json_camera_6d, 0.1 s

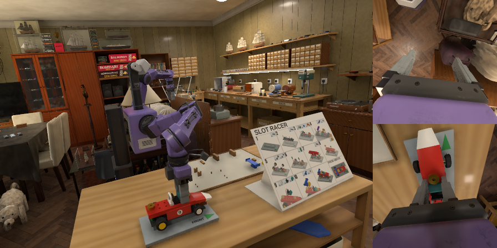R -13 245 687, 9 97 24, 37 19 -91, 33. L -136 -234 1830, 9 97 24, -39 -19 90, 94. Base. Camera 492, -9 -97 -24
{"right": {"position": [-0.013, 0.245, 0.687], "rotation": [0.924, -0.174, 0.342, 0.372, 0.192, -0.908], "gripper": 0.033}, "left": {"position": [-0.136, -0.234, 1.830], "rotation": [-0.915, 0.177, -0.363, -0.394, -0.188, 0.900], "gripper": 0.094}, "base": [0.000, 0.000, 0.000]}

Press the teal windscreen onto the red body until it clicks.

{"right": {"position": [-0.013, 0.244, 0.686], "rotation": [0.923, -0.179, 0.342, 0.373, 0.190, -0.908], "gripper": 0.022}, "left": {"position": [-0.137, -0.233, 1.830], "rotation": [-0.915, 0.177, -0.363, -0.394, -0.188, 0.900], "gripper": 0.094}, "base": [0.000, 0.000, 0.000]}
